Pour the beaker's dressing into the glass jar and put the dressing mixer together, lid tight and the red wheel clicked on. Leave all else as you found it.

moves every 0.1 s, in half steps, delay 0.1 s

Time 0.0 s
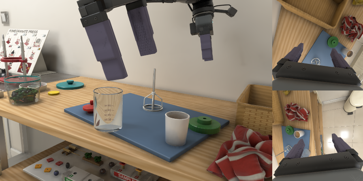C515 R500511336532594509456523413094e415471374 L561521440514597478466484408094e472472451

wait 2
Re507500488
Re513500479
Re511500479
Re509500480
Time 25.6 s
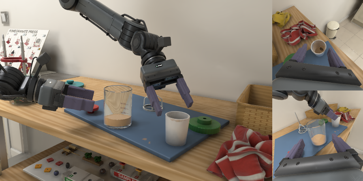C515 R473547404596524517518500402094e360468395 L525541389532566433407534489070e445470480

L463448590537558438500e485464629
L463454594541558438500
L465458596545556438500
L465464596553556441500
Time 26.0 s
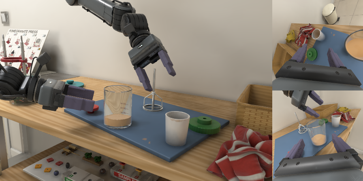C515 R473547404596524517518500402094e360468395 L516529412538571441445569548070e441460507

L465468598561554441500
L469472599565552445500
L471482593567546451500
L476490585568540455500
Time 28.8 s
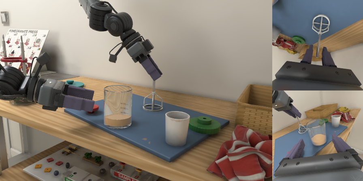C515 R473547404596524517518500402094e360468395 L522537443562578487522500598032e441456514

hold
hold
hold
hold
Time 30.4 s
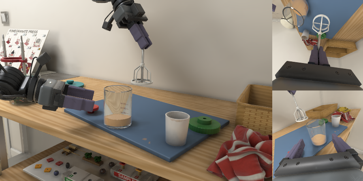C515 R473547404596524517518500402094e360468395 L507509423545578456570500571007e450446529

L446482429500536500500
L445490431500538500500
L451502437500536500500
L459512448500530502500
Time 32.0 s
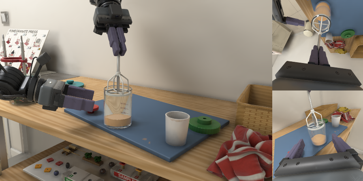C515 R473547404596524517518500402094e360468395 L491519404525578442592500540007e458454522

L500568500
L500562500
L500550500
L500536500
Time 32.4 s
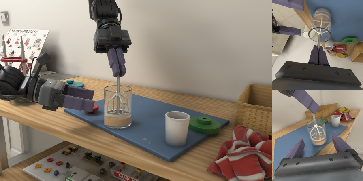C515 R473547404596524517517500402094e360468395 L492531404526578442591500540007e457456518

L500526502
L498520502
L498510500
hold
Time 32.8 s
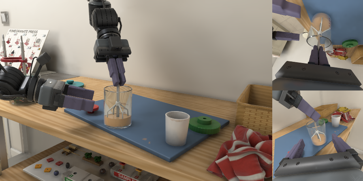C515 R473547404596524517518500402094e360468395 L491535404526578442592500540007e457457517

hold
L500502500500500500533
hold
hold
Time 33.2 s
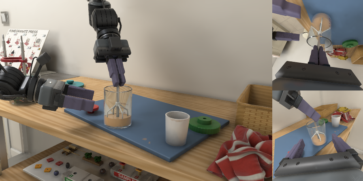C515 R473547404596524517518500402094e360468395 L491535404526578442592500540011e457457517

hold
hold
hold
L502486500500500500540
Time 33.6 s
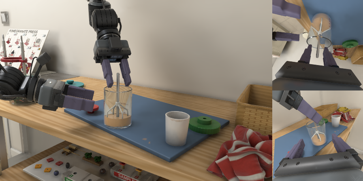C515 R473547404596524517518500402094e360468395 L491535404526578442592500540040e457457517

L502466500500500502540
L516456501506494504540
L540458502511484511500
L562474499515476517500
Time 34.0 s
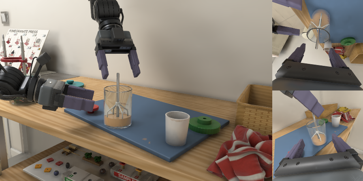C515 R473547404596524517518500402094e360468395 L497526404525582449588503548084e458457517

L578502500517474517500
L584522500517474517500
L584530500519474519500
L582536500519474519500
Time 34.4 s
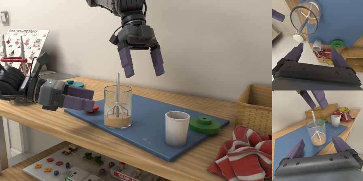C515 R473547404596524517517500402094e360468395 L516531404522592466575506565094e461465503

L580540500517474519500
L578542502517474519500
L576542502519474517500
L576542500519474517500
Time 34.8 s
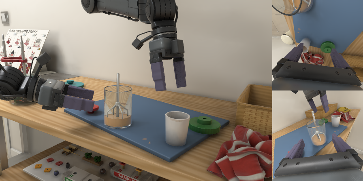C515 R473547404596524517517500402094e360468395 L531539404515597481562506578094e466472481

L574542500517474519500
L570542502517476517500
L566540501517478515500
L552530503513482513500
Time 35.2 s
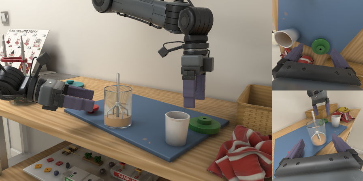C515 R473547404596524517517500402094e360468395 L547549404503600496545502589094e481471464

L530518502508488506500
L512510501504494502500
hold
hold
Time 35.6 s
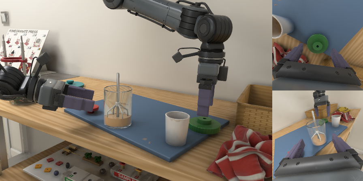C515 R473547404596524517518500402094e360468395 L551551404500600500540500592094e487469459

L500500502500500500500
hold
L500500500
R510508503 L500512498
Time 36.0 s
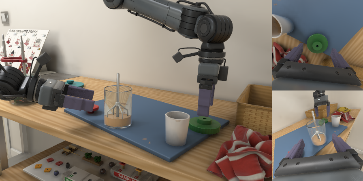C515 R473547404596524517518500402094e360468395 L551552404500600500540500592094e487469459

R528520507 L500532498
R548526510 L502544500
R560528511 L504546500
R560524511 L502540500
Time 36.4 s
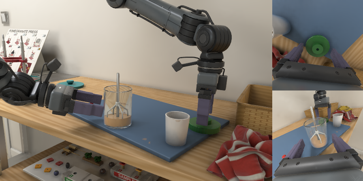C515 R484553406596523517517500402094e373471393 L552561404500600500540500592094e490468458

R556518511500498500500 L500528500
R546514510 L498516502
R532508506
R516504505
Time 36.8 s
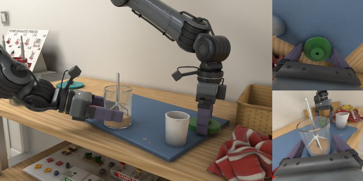C515 R493555407596523518518500402094e386472390 L552564404500600500540500592094e492467456

hold
L500500498
R500500500500500500468 L500500498500500500476
hold
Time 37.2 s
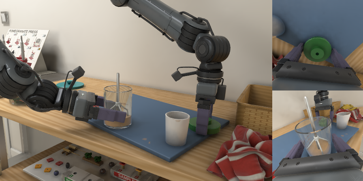C515 R493555407596523518518500402094e387472390 L551564404500600500540500592094e492467456

hold
hold
hold
hold
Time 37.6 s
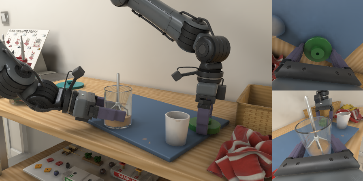C515 R493555408596523518518500402081e387472390 L551564404500600500540500592087e492467456

L500496500500498500500
L494478500500496500500
L486456499500494500500
L464438500500488500500
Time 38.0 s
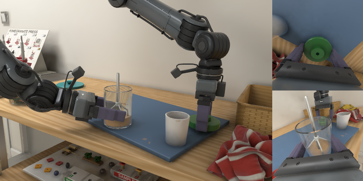C515 R493555408596523518518500402081e387472390 L550559404500600500538500593087e488469459

L442428503502480500500
L424430504502478500500
L418436504500478500500
L414440504500478502500
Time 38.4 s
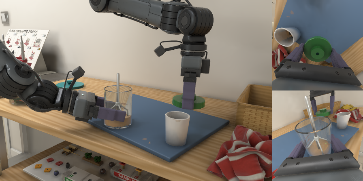C515 R493555408596523518518500402081e387472390 L532542405500600500520500598087e470473466

L414440504500478502500
L412442501500478500500
L410446501500478500500
L418452502502480500500
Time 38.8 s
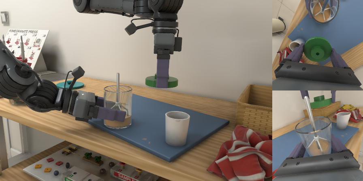C515 R493555408596523518518500402081e387472390 L512529406501600500504500600087e456472475

L428460502502484502500
L450472501500488502500
L470484500
L488494501500498500500
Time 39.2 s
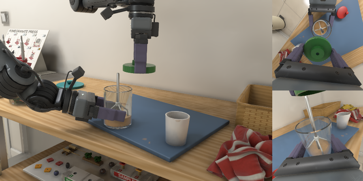C515 R493555408596523518518500402081e387472390 L503524406500600500496500600087e452471481

hold
hold
hold
hold
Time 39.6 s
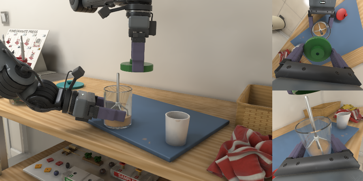C515 R493555408596523518518500402081e387472390 L503524406500600500496500600087e452471482

L502500498
hold
hold
hold
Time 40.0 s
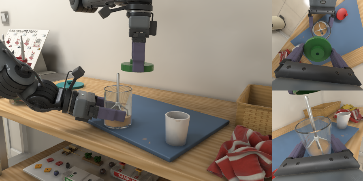C515 R493555408596523518518500402081e387472390 L503524406500600500496500600087e453471481

L478500501
L456502502
L444506505
L444510503
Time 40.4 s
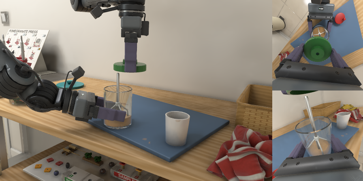C515 R493555408596523518518500402081e387472390 L495525407500600501496499600087e452470487

L462520502
L486528499
L498526498
L502522500
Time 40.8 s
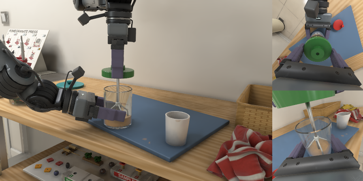C515 R493555408596523518518500402081e387472390 L490531407500600500496500600087e453470489

L502528500
L500534500
L500530500
L502524500
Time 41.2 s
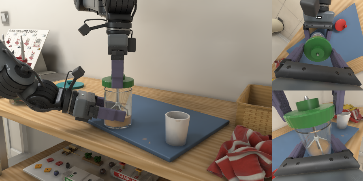C515 R493555408596523518518500402081e387472390 L490537407500600501496499600087e454470489

L500520500
L500516500498504500500
L500508500498524500500
L500504500500550500500
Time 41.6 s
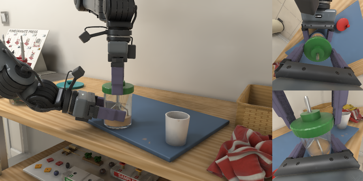C515 R493555408596523518518500402080e387472390 L490540407500600500509500600087e454470489

L500504500500578500500
L500504500500598500500
L500504500500606500500
L500504500500610500500
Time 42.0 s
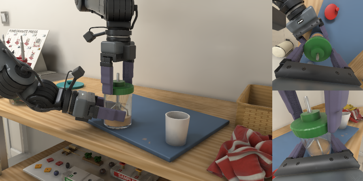C515 R493555408596523518518500402080e387472390 L490540407500600500566500575087e456470488

L500504500500610500500e525506485
L500504500500608500500
L500504500500608500500
L500504500500610500500
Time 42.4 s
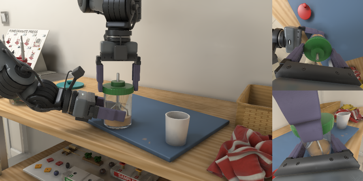C515 R493555408596523518518500402080e387472390 L490540407500600500600500491087e460471485

L500504500500610500500
L500504500500610500500
L500504500500610500500e532500498
L500504500500608500500e514498505
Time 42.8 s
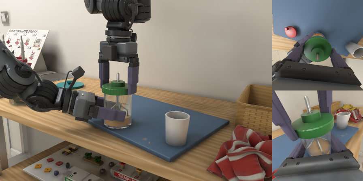C515 R493555408596523518518500402080e387472390 L490540407500600500569500427087e466472482

L500504500500608500500e510498507
L500504500500608500500e526498501
L500504500500610500500
L500504500500610500500e576492500
